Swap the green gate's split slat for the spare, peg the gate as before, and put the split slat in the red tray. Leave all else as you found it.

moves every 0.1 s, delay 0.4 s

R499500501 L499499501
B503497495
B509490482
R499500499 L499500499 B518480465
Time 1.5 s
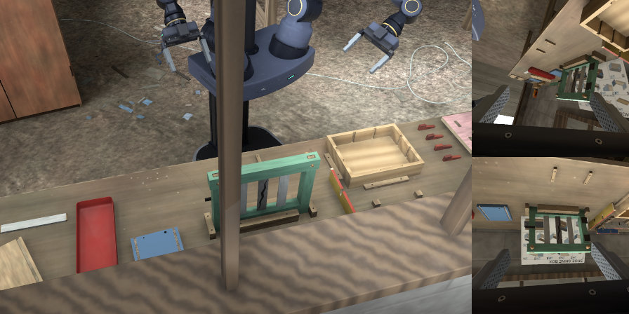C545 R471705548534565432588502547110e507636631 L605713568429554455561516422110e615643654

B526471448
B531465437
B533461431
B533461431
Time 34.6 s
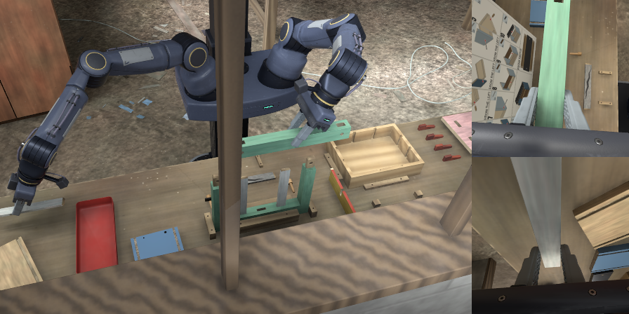C545 R347763455452587485515491402027e398699537 L540701462452587487474500597032e584672543

R559487514493510487500e501477519
R559486514493510486500e502478518
R559486514493511486500e503479517
R558487513493511487500e504481516
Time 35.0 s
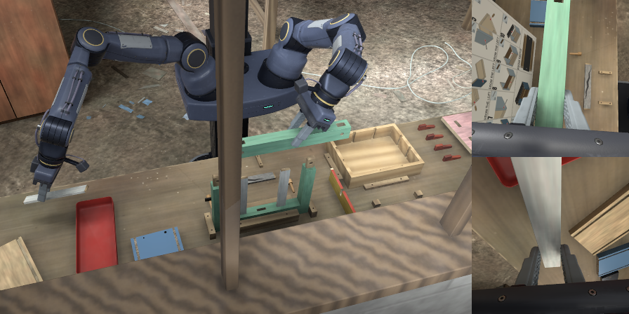C545 R368755460465592481498479402027e396686546 L540701462452587487474500597032e584672543

R560488512492510487500e505482514
R561490512492510486500e506483513
R561491511492511486500e507484511
R560492510492511487500e508486507
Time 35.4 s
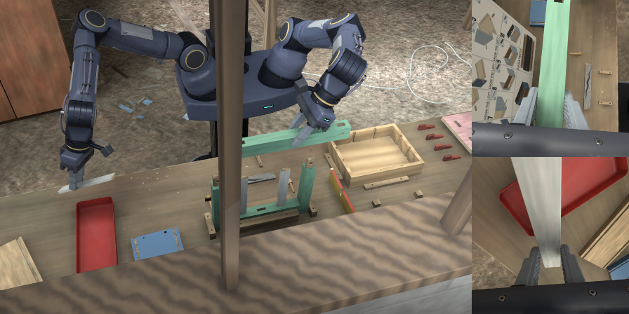C545 R392750465479595476480472406027e397676554 L540701462452587487474500597032e584672543

R562494509492510486500
R561496509492510486500
R561497508492510487500
R561498507492510487500e513488494
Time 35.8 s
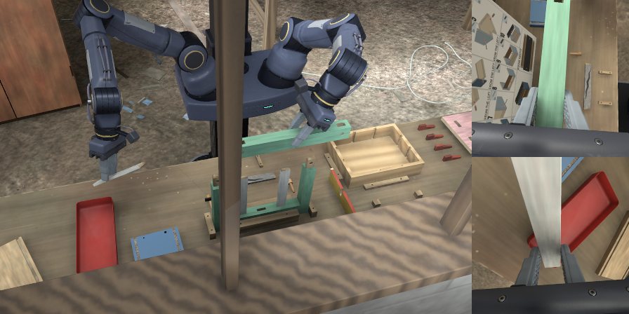C545 R416746469492594468461467414027e399668560 L540701462452587487474500597032e584672543

R560500506493510487500e512492489
R561501505493510486500e514493485
R560502505492510487500e517493480
R561504505492510487500e515499474
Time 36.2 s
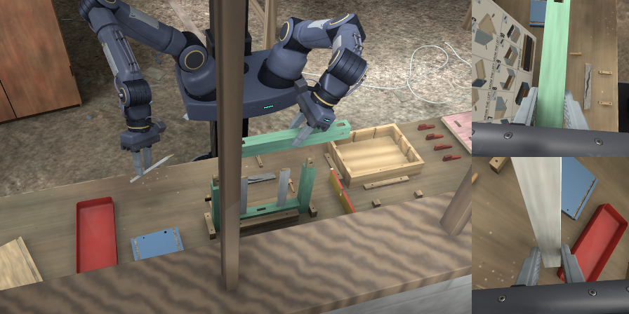C545 R441745473503591458443467425027e404661562 L540701462452587487474500597032e584672543

R560506504492510487500e511509466
R560507503493511487500e508521458
R559506503493511487500e508530452
R559505503492511487500e513537447
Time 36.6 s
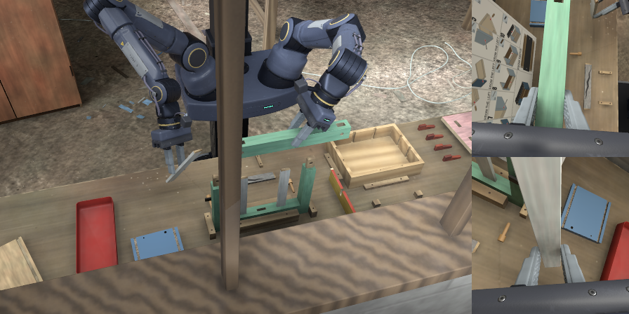C545 R465746474512584447427471437027e410657556 L540701462452587487474500597032e584672543

R558505503492510487500e521540445
R557506502492510487500e530541446
R554506495492510487500e537542450
R551507486492510488500e541543455
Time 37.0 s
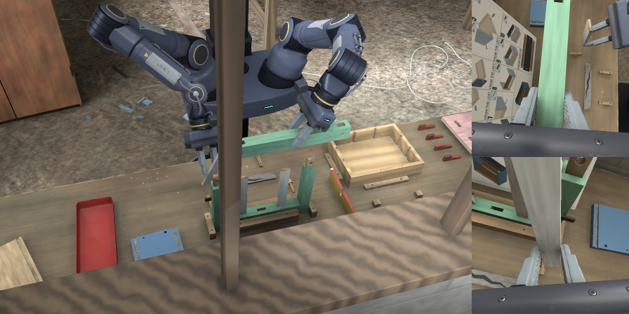C545 R489749476518576437415480452027e415664540 L540701462452587487474500597032e584672543

R541507476493509489500
R531506472495507491500
R518507475497505494500
R510508481498502497500
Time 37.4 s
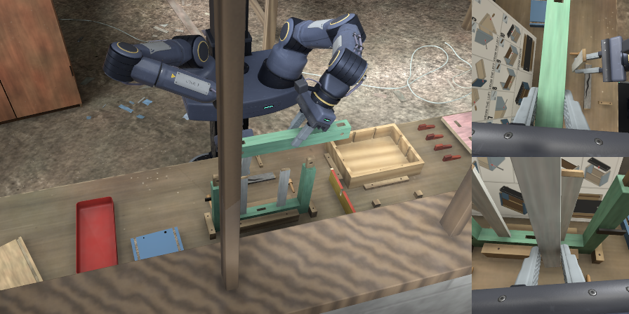C545 R512752474521565427406492466027e426681519 L540701462452587487474500597032e584672543

R503506489
hold
hold
hold
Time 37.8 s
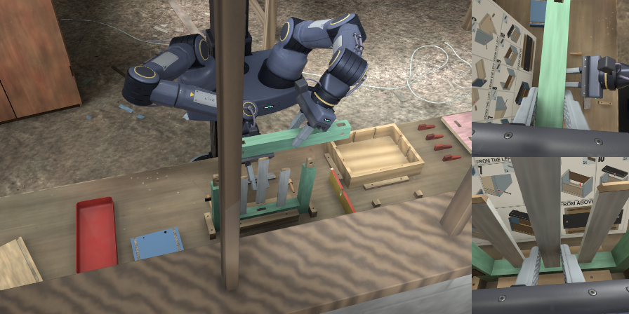C545 R524756463521558421403500475027e439694508 L540701462452587487474500597032e584672543

hold
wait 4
R500500501
R500503502
R500505502
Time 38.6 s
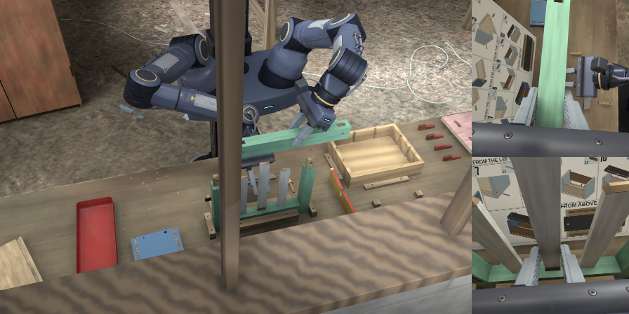C545 R524757462521557421403500475027e439695508 L540701462452587487474500597032e584672543

R500506502
R500505502500500501500
R500505502
R500505501
R500505501
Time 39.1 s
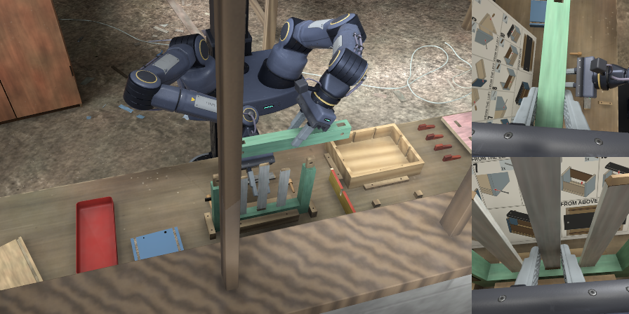C545 R524758462521557421403500475027e439696507 L540701462452587487474500597032e584672543

R500505501
R500505501
R500505501
R500505501
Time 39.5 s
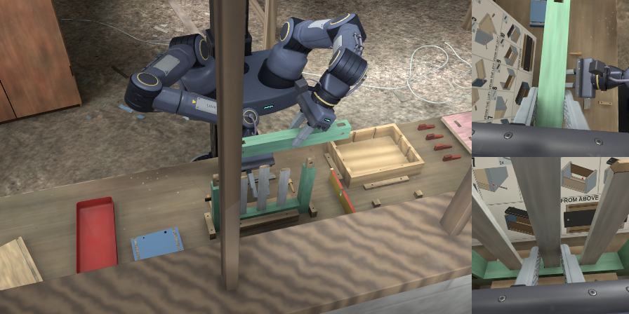C545 R524761462521557421403500475027e439697507 L540701462452587487474500597032e584672543

R500505501
R500506501
R499506501
R499505501
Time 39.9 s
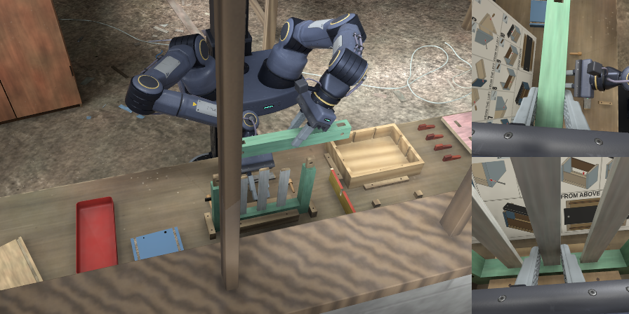C545 R524763462521557421403500475027e440699506 L540701462452587487474500597032e584672543

R500505501
R500505501
hold
hold
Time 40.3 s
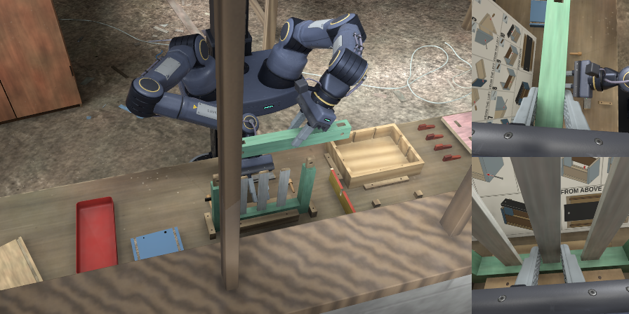C545 R524766462521557421403500475027e440701506 L540701462452587487474500597032e584672543

R500501502500501500515
hold
hold
R500500501
R499498503 L499499502
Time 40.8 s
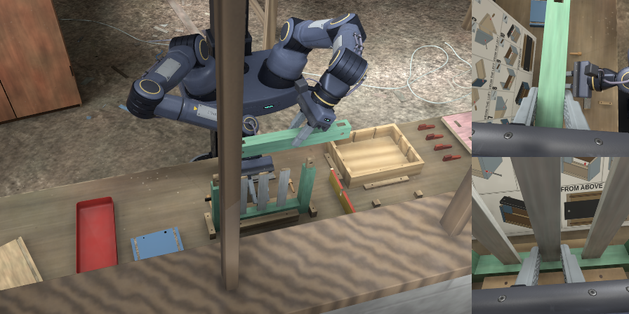C545 R524767462521557421403500475027e440702505 L540701462452587487474500597032e584672543

R497497513 L496501502
R493495525 L492504502
R487494538502499501500 L487507501
R480496542505499502500 L483510501
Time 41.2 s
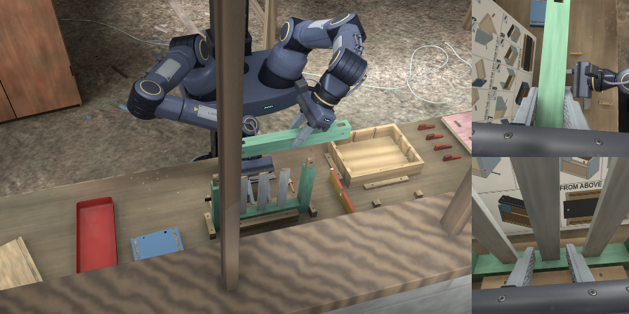C545 R524768462520557421403500476042e441703505 L540701462452587487474500597032e584672543

R470501532510499503500e473485514 L480512501
R462507516516499505500e464479521 L479513502500500501500
R459509506519498506500e463474526 L479514501
R459509504520498506500 L481515501
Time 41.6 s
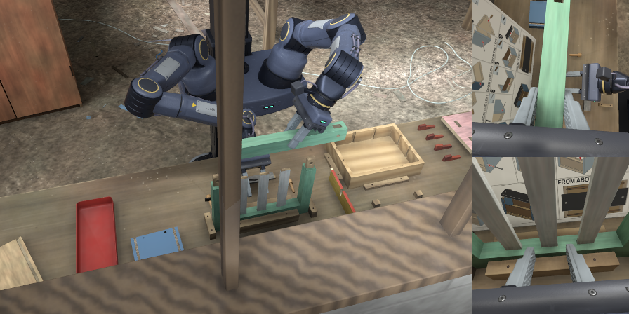C545 R521766471520558421403500475042e438701506 L537703462452587487474500597032e584672543

R459509503520498505500 L487515501
R461508503519498505500 L493515502
R463507503518498505500 L498515502
R468506503516498504500 L500514502
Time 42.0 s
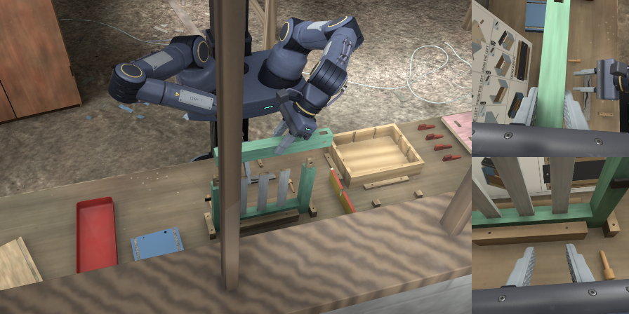C545 R507768480517573434404499473042e426692514 L528709462451586488474499597032e582673542

R475504503512499503500 L501512502
R483502503508499502500e493501505 L501508501
R491501502505499502500 L501504501
hold
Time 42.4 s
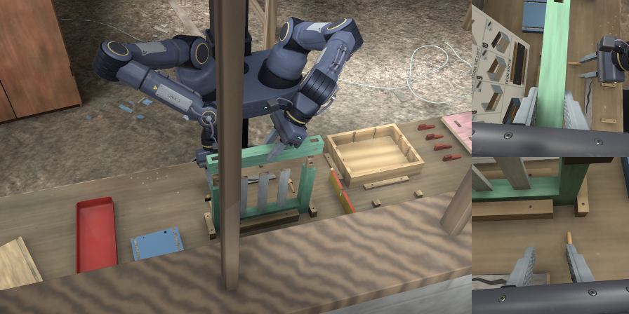C545 R491772481513589457405499470042e417682524 L524716461451586487474499597032e582675541

R500500501
hold
hold
hold
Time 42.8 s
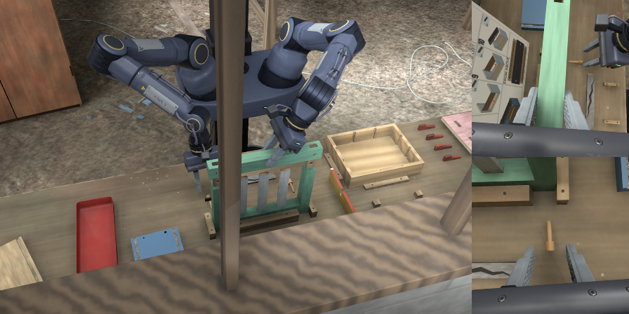C545 R483773481511594469405500468042e414680528 L524720461451586488474499597032e584675541

hold
L501498502
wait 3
L501500502
L501502502
L501504502
L501505501
L501505501
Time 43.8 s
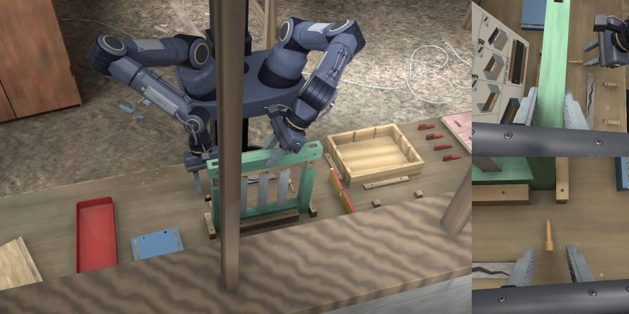C545 R483774481510595469405500468042e414681527 L524720462451586488474499597032e584675541

L501505501
L501505502
L500505502
L501505501
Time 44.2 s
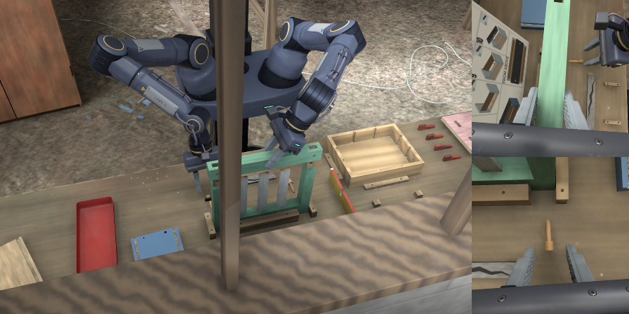C545 R483774481510595469405500468042e414681527 L524722462451586488474499597032e584676541

L501505501
L501505501
L500504502
L500504501
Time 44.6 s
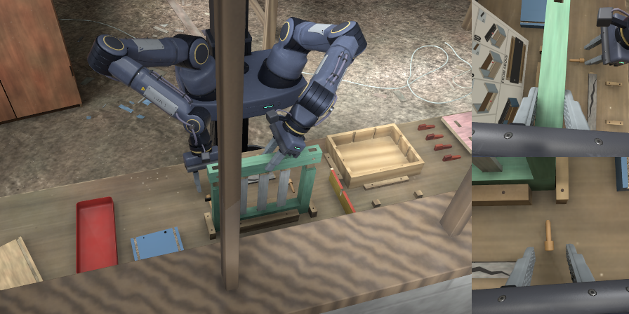C545 R483774481510595469405500468042e414681527 L524724462451586488474499597032e585676541

L501505501
L501505501
L501505502
L500504502
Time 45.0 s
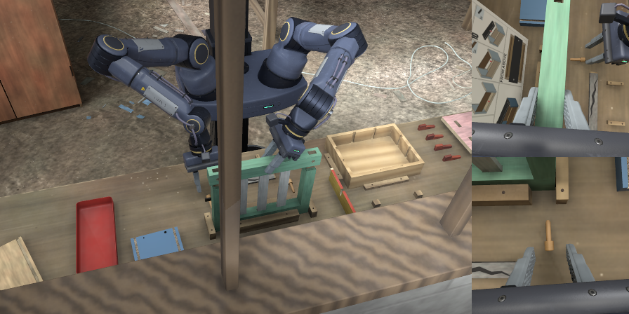C545 R483774481510595469405500468042e414681527 L524727462451586488474499597032e586677541

L501505501
L501504501
L501504501
hold
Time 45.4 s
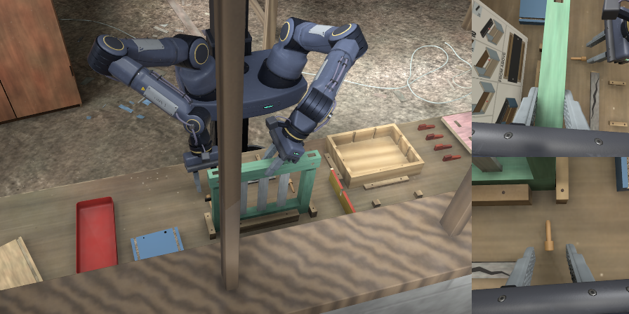C545 R483774481510595469405500468042e414681527 L524729462451586488474499597032e586678540

L501501501500500500500
hold
hold
L501499501
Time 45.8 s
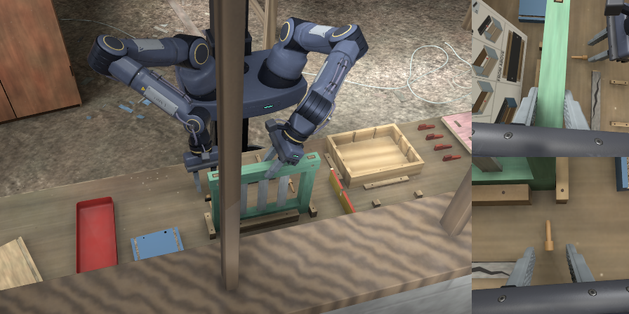C545 R483774481510595469405500468042e414681527 L524731462452587488474500597032e586679540

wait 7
L501499501500500500518
hold
hold
hold
hold
L500499502
hold
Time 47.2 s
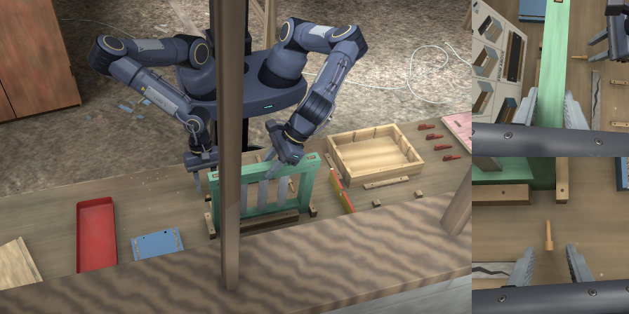C545 R483774481510595469405500468042e414681527 L524731461451587488474499597032e586679540

L505492503
L510483505
L516477510500496500500
L519477516501491499500
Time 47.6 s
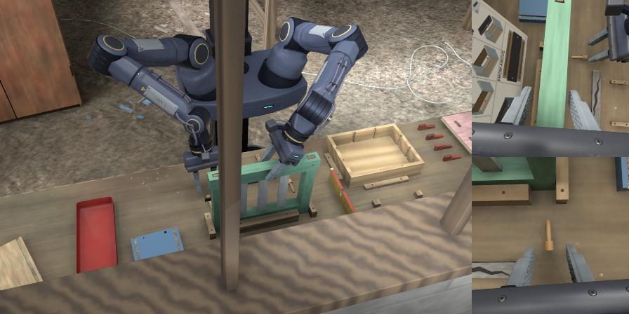C545 R483774481510595469405500468042e414681527 L525731461452587488474499597050e586679540

L517486521501485499500
L512497524502482499500
L509505525502480499500
L508506525503480498500
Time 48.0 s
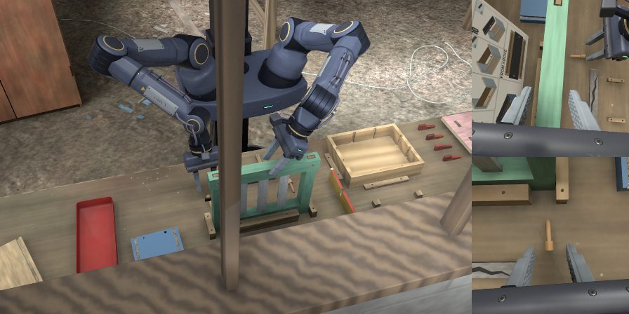C545 R483774481510595469405500468042e414681527 L528726463452587487472499596050e589675543

L508506525503480498500
L509506526503480498500
L511509526503479498500
L512511527504479498500
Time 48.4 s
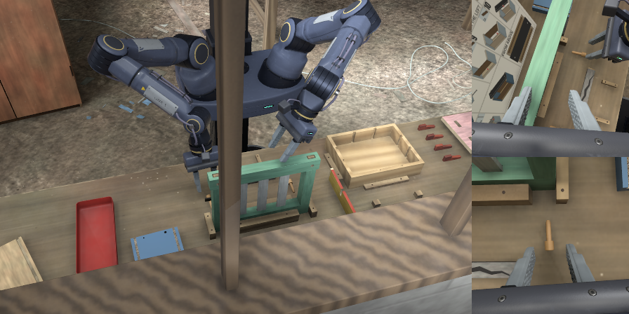C545 R483774481510595469405500468042e414681527 L533724472457588478451498587050e595664553

L509509525503480499500
L508510523502480499500
L509517520502480499500
L509523516503480498497
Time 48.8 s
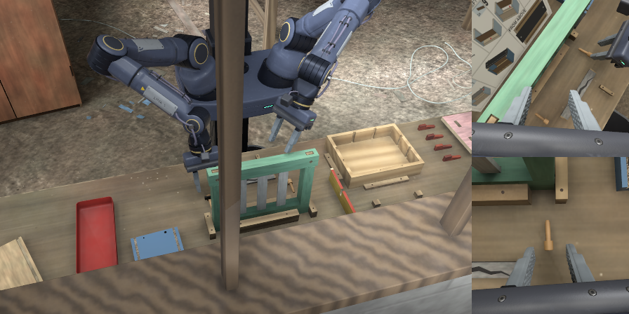C545 R482774481510595469405500468042e414681527 L536726481467590470428497569050e595654564

L510531513503479498500
L510537509502480499495
L510541508502480499500e481503485
L510543507503480499500
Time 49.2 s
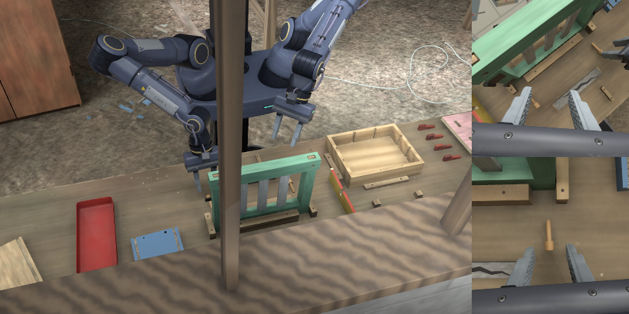C545 R483774481510595469405500468042e414681527 L540731490478591465411496546050e591647572

L510543507502480498500
L511544507502479498496
L510541507502480498500
L509536506502483499500
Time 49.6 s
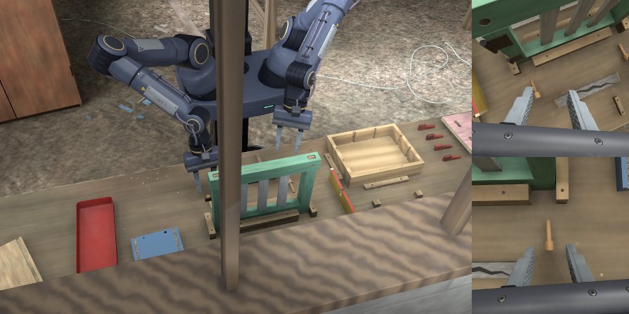C545 R483774481510595469405500468042e414681527 L544746494490593464402497519045e584646569

L507529505501486499500
L505522504501489499500
L503512503
L502504502500498500500
